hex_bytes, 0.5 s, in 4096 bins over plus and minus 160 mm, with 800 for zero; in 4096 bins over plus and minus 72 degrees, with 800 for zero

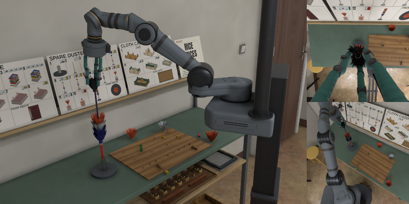R -300 386 1368, -16 98 15, 11 -14 98, 43. Base. Camera 888, -1 35 94, 100 4 0

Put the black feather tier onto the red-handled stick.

7F17E9855800800800B2B800800800
